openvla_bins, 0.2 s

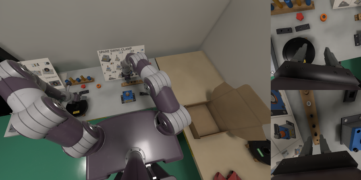R -74 -94 970, 0 46 89, 18 87 -45, 27. L -423 57 790, 6 9 99, 99 13 -7, 60. Base. Camera 894, 0 -46 -89

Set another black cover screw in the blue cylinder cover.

128 130 130 128 128 128 72 128 128 128 128 128 128 163 128 128 128
